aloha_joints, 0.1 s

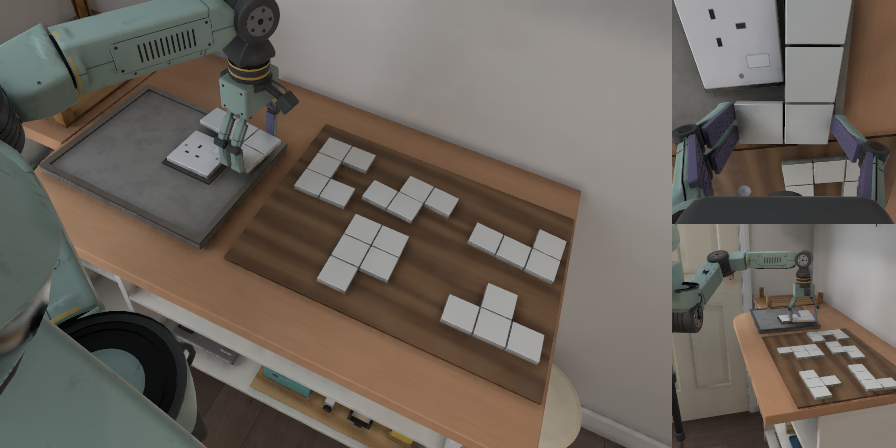R joints -77 111 85 97 69 92 69, 682 222 53, -1 -1 -100, 100 1 -1, 98. Torso joints 577. Base. Camera 185 -197 644, 57 27 -77, 54 -84 11
[-1.345, 1.929, 1.491, 1.685, 1.196, 1.607, 1.196, 0.82, 0.577, 0.000, 0.000, 0.000]

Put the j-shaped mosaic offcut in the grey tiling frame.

[-1.329, 1.929, 1.518, 1.652, 1.212, 1.592, 1.122, 0.74, 0.577, 0.000, 0.000, 0.000]
